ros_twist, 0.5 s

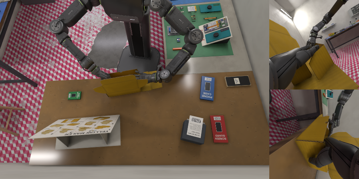R 554 -36 34, 61 18 -77, -30 96 -1, 7, tips 13 30 104, 18 49 104, 3 50 104, -10 50 102, -23 51 92. L 461 167 23, -6 -57 -82, -36 78 -52, 41, tips 58 -74 73, 29 -122 80, 5 -132 82, -19 -124 80, -41 -103 70. Base. Camera 935 375 1089, -34 -19 -92, -25 96 -11

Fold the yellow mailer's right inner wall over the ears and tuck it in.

right_twist: {linear: {x: 0.002, y: 0.002, z: -0.030}, angular: {x: 0.00, y: -0.02, z: 0.01}}
right_gripper: {position: 0.000}
right_thumb: {thumb_x: 0.000, thumb_y: -0.002, thumb_z: 0.000}
right_index: {index_x: 0.000, index_y: 0.000, index_z: 0.000}
right_middle: {middle_x: 0.000, middle_y: 0.000, middle_z: 0.002}
right_ring: {ring_x: 0.000, ring_y: 0.004, ring_z: 0.001}
right_little: {little_x: 0.000, little_y: 0.000, little_z: 0.000}
left_twist: {linear: {x: 0.000, y: 0.000, z: 0.000}, angular: {x: 0.00, y: 0.00, z: 0.00}}
left_gripper: {position: 0.041}
left_thumb: {thumb_x: 0.000, thumb_y: 0.000, thumb_z: 0.000}
left_index: {index_x: 0.000, index_y: 0.000, index_z: 0.000}
left_middle: {middle_x: 0.000, middle_y: 0.000, middle_z: 0.000}
left_ring: {ring_x: 0.000, ring_y: 0.000, ring_z: 0.000}
left_little: {little_x: -0.002, little_y: -0.005, little_z: -0.009}
cmd_vel: {linear: {x: 0.000, y: 0.000}, angular: {z: 0.000}}
